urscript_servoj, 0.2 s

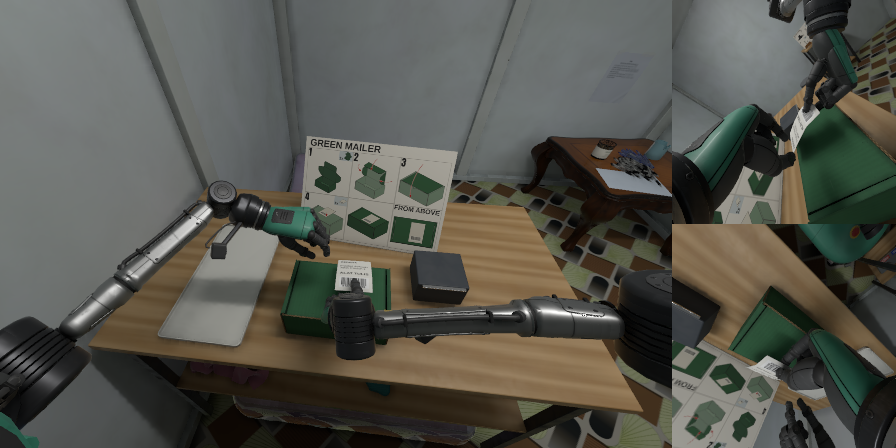R joints 67 24 -101 114 20 -80 -77, 431 16 155, 97 5 -25, -26 11 -96, 0, tips 15 44 124, 17 53 125, 7 45 63, -10 43 56, -22 42 51. L joints 34 36 -32 84 102 -69 -81, 488 99 177, 13 -42 -90, 5 91 -42, 10, tips 15 -29 124, 15 -64 125, 6 -44 74, -10 -40 66, -21 -39 59. Torso joints 335. Base. Head 7 41. Camera 103 11 636, 72 9 -69, 12 -99 -1
servoj([1.1700, 0.4156, -1.7658, 1.9921, 0.3544, -1.4017, -1.3432]) # right
rq_move(255) # right
set_thumb([0.015, 0.044, 0.124]) # right
set_index([0.017, 0.053, 0.125]) # right
set_middle([0.007, 0.045, 0.063]) # right
set_ring([-0.010, 0.043, 0.056]) # right
set_little([-0.022, 0.042, 0.051]) # right
servoj([0.5864, 0.6294, -0.5665, 1.4740, 1.7882, -1.2129, -1.4098]) # left
rq_move(229) # left
set_thumb([0.015, -0.029, 0.124]) # left
set_index([0.015, -0.064, 0.125]) # left
set_middle([0.006, -0.044, 0.074]) # left
set_ring([-0.010, -0.040, 0.066]) # left
set_little([-0.021, -0.039, 0.059]) # left
set_torso([0.335])
set_base([0.000, 0.000, 0.0000])
set_head([0.1223, 0.7143])

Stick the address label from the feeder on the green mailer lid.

servoj([1.1604, 0.3633, -1.7504, 1.9685, 0.3654, -1.4199, -1.3308]) # right
set_thumb([0.018, 0.063, 0.116]) # right
set_index([0.021, 0.033, 0.116]) # right
set_ring([-0.010, 0.043, 0.055]) # right
set_little([-0.021, 0.041, 0.051]) # right
set_index([0.015, -0.065, 0.125]) # left
set_middle([0.006, -0.043, 0.073]) # left
set_ring([-0.010, -0.040, 0.065]) # left
set_base([0.000, 0.000, 0.0001])
